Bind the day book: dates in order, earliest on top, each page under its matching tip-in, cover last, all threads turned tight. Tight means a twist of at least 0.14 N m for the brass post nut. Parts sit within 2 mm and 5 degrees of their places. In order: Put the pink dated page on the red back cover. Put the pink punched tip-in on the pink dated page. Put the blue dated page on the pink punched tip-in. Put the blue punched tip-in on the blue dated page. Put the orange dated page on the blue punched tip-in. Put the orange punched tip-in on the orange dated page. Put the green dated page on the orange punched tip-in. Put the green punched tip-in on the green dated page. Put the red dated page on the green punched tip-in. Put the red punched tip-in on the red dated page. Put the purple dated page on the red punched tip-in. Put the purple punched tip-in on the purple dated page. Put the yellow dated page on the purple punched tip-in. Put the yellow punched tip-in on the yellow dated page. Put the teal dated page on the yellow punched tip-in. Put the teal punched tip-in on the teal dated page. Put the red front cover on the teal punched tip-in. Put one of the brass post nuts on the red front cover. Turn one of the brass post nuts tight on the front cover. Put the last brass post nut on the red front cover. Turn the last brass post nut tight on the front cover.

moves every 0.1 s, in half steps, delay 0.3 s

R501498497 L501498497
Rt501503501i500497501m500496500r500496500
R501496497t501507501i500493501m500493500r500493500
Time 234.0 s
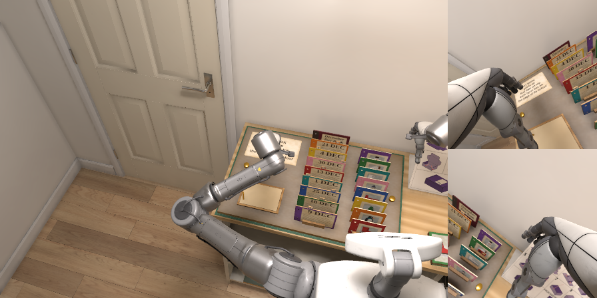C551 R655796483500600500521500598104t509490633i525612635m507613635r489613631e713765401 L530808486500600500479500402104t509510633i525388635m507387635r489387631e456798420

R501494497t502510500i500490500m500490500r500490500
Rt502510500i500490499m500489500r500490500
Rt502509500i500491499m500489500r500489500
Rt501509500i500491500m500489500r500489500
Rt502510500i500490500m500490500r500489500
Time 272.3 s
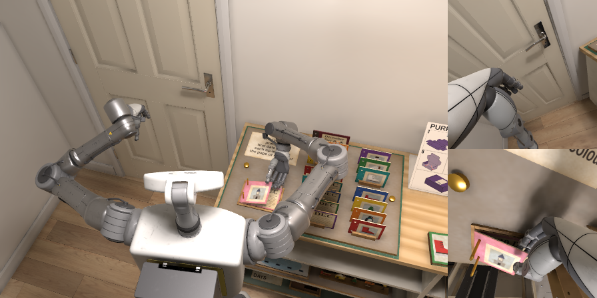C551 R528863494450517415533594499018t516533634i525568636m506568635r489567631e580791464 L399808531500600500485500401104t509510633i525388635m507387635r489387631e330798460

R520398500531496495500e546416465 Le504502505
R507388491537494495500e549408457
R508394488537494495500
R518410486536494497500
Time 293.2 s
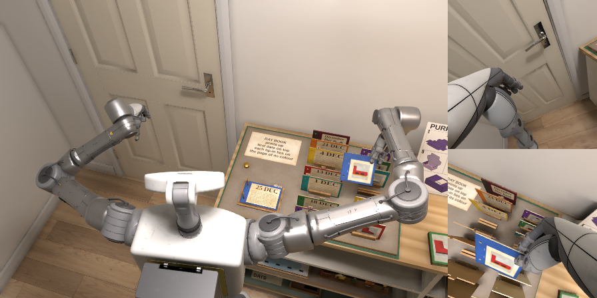C551 R620814484460579454531559574000t518545634i524559635m507559635r489557630e615752400 L400808531500600500485500401104t509510633i525388635m507387635r489387631e330798460

R383510518475502507500
R383510518475502507500
R385508517475502507500
R386510514473502507500
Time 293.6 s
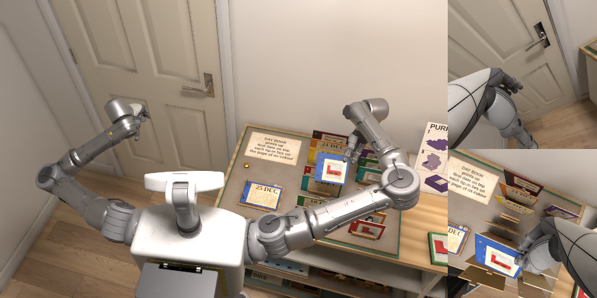C551 R595816487457567440530574561000t518545634i524559635m507559635r489557630e613753411 L400808531500600500485500401104t509510633i525388635m507387635r489387631e330798460

R386510514473502507500e464508583
R386510514472502506500e459510586
R385508515474504505500e456516585
R385512515475504507500e453520582
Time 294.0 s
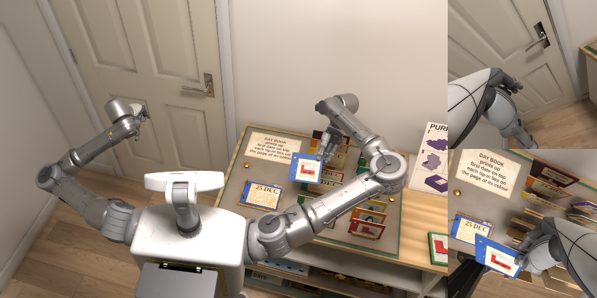C551 R571818490453552429527585545000t518545634i524559635m507559635r489557630e608755426 L400808531500600500485500401104t509510633i525388635m507387635r489387631e330798460

R390524513473504507500
R399542509468502507500
R419572505466504508500
R442594501466504508500
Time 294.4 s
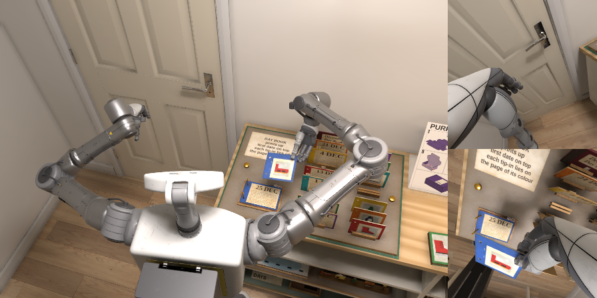C551 R550820493450538422525592529000t518545634i524559635m507559635r489557630e600758442 L400808531500600500485500401104t509510633i525388635m507387635r489387631e330798460

R465600495470504506500
R480592494476504506500
R491570493488502503500
R496546495
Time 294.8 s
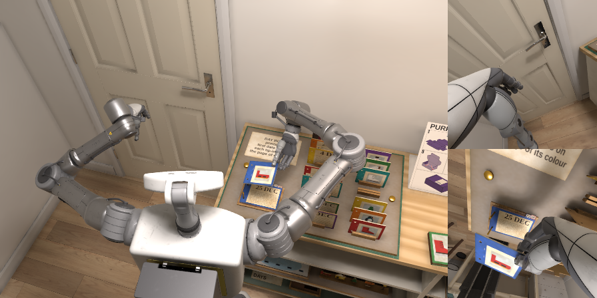C551 R531835494447513416520598503000t518545634i524559635m507559635r489557630e589770457 L399808531500600500485500401104t509510633i525388635m507387635r489387631e330798460

R501520497
hold
R501498497500500500500
hold
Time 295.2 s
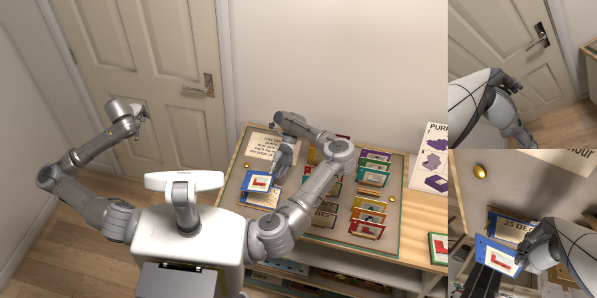C551 R529848494446505416518598494000t518545634i524559635m507559635r489557630e583782462 L400808531500600500485500401104t509510633i525388635m507387635r489387631e330798460

hold
R497502499506500498500e495492504
R495506498510500498500
R491508500512500497500
R493510499512500497500
R495516498
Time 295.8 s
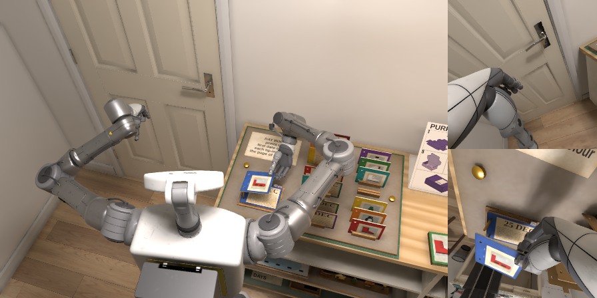C551 R529848494446506416519598495000t518545634i524559635m507559635r489557630e583782462 L399808531500600500485500401104t509510633i525388635m507387635r489387631e330798460

R499520498
R501520497
R501516497
R501514497
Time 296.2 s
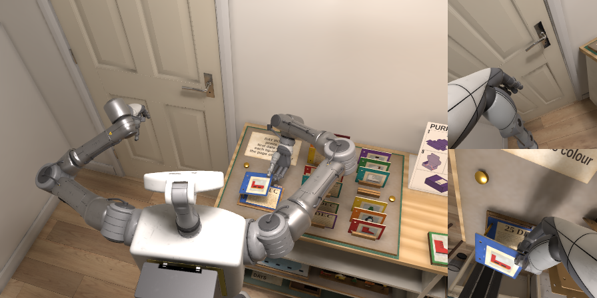C551 R528851494447513417521598502000t518545634i524559635m507559635r489557630e584781462 L399808531500600500485500401104t509510633i525388635m507387635r489387631e330798460

R501510497
R501510497
R499510498
hold
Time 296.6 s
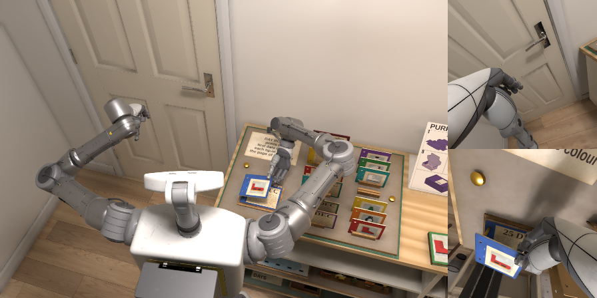C551 R528855494446513417521598502000t518545634i524559635m507559635r489557630e583783462 L399808531500600500485500401104t509510633i525388635m507387635r489387631e330798460

hold
hold
R501504497501500497500
R501510497500500496500
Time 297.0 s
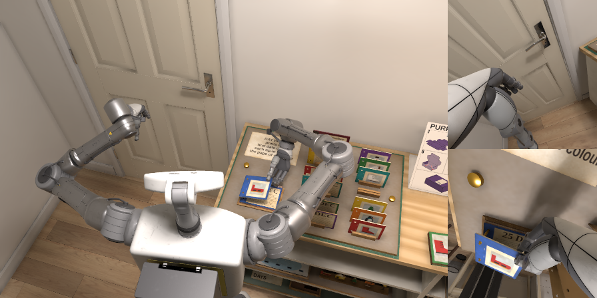C551 R528857494446513417520598502000t518545634i524559635m507559635r489557630e583785462 L399808531500600500485500401104t509510633i525388635m507387635r489387631e330798460

R498514496498500490500
R499516498496500486500
R497512499497500488500
R497508499497500493500
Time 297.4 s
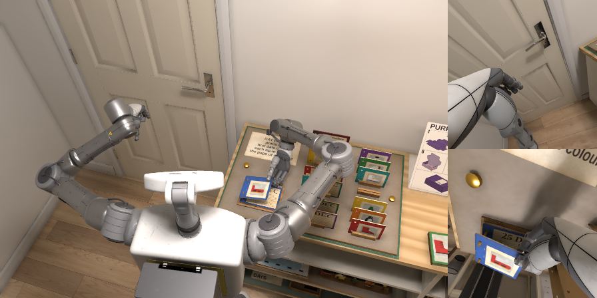C551 R528859494447514417522597502000t518545634i524559635m507559635r489557630e582785462 L399808531500600500485500401104t509510633i525388635m507387635r489387631e330798460

R499504498
hold
hold
hold
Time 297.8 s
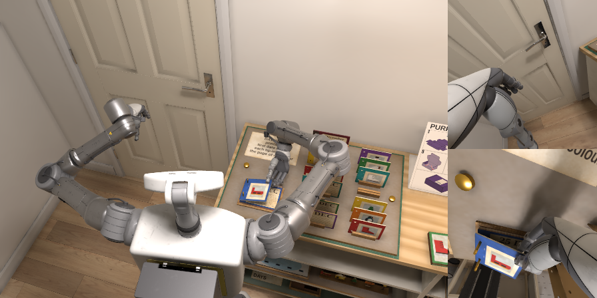C551 R527862494448516416530596500000t518545634i524559635m507559635r489557630e580786464 L399808531500600500485500401104t509510633i525388635m507387635r489387631e330798460

Rt502510497i499494498m500496499
Rt500501500i500499500m500499500
Rt500499500i500501500m500501500r500501500
hold
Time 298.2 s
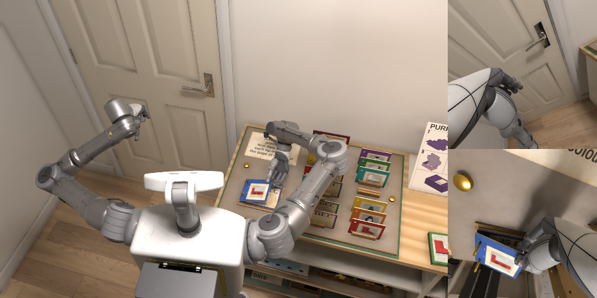C551 R527862494448516416530595500000t518545634i524559635m507559635r489557630e579786465 L399808531500600500485500401104t509510633i525388635m507387635r489387631e330798460

Rt500500499i500501499m500501499r500502500
Rt500500499i500501500m500501500r500502500
Rt499495500i500505500m500505500r500505500
Rt499491500i500507500m500507500r500508501
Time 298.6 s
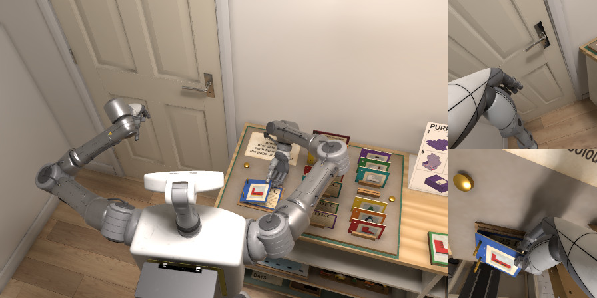C551 R527862494448516416530595500001t517543634i525560636m507560636r489558630e579786465 L399808531500600500485500401104t509510633i525388635m507387635r489387631e330798460

R501498497i500505500
Rr500504501
Rr500502501
Rt500500501m500503501
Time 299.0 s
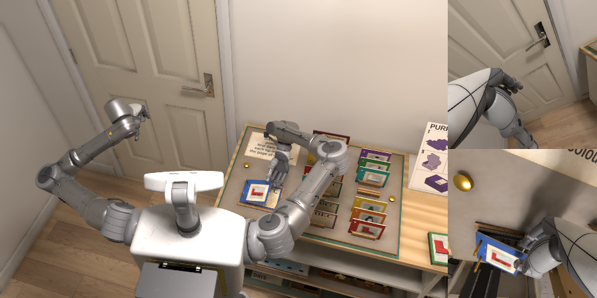C551 R527862494448516416530595500012t516537634i525566635m507565635r489565630e579786465 L399808531500600500485500401104t509510633i525388635m507387635r489387631e330798460

Rt500500501
R501498497m499503501
hold
R501496497500500500500
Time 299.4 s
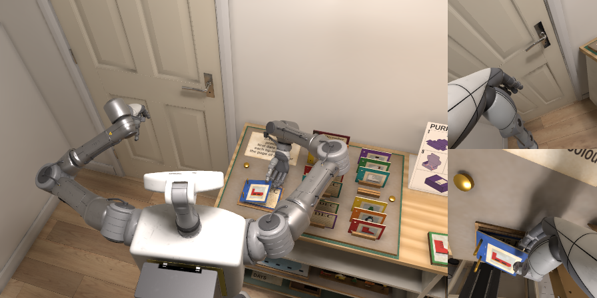C551 R527862494448516416530595500016t516534634i525567636m507566635r489567631e579786465 L399808531500600500485500401104t509510633i525388635m507387635r489387631e330798460

Rm500502500
R501496497
R509494496m501500500
R521492493m501499500
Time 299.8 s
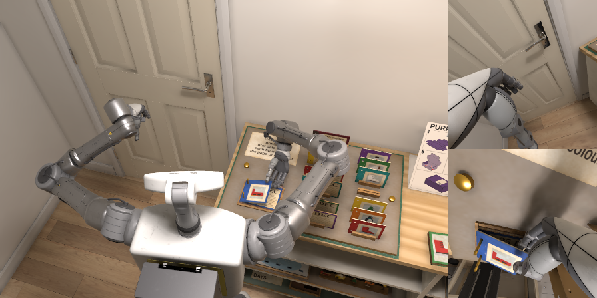C551 R527861494448516416530595500017t516534635i525567636m506568636r489567631e580786465 L399808531500600500485500401104t509510633i525388635m507387635r489387631e330798460

R538482497
R556466508502500499500
R553442521510498498500e514460492
R535414526523496497500e520434487
